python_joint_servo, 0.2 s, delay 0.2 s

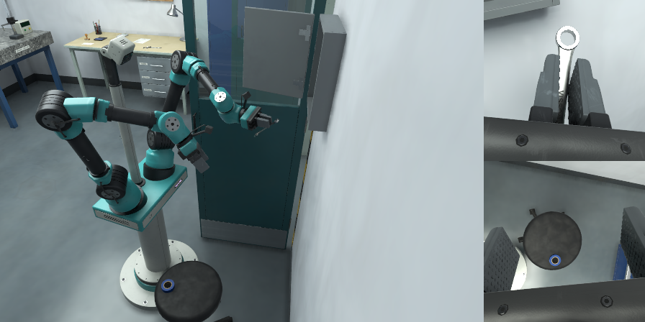R joints -26 -3 122 -47 41 -163, 502 -215 1255, 62 4 -79, 44 -85 30, 94. L joints -32 19 97 43 -32 107, 673 41 1338, 98 -19 4, -17 -95 -27, 12. Camera 951 -1061 1956, -27 76 -59, 94 35 2
right.servo_j([-0.451, -0.059, 2.125, -0.815, 0.712, -2.849])
right.gripper.move(0.094)
left.servo_j([-0.564, 0.336, 1.697, 0.746, -0.563, 1.875])
left.gripper.move(0.012)

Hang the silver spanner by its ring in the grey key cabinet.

left.servo_j([-0.530, 0.310, 1.510, 0.768, -0.611, 1.827])
left.gripper.move(0.000)
